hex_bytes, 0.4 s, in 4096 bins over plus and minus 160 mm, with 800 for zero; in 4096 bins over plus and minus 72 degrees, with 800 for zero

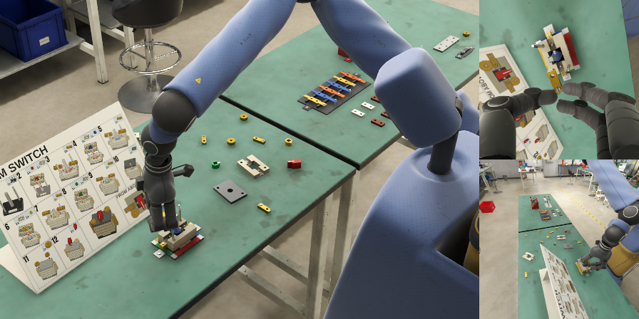R -199 1125 1202, -10 99 10, 38 13 -92, 2, tips 0 -14 159, 15 14 161, -15 7 159. Base. Camera 1236, 0 62 79, 100 0 0

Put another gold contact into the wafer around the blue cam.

80686BA5E7FE8007F5FF2800800800800800800800800800800800800
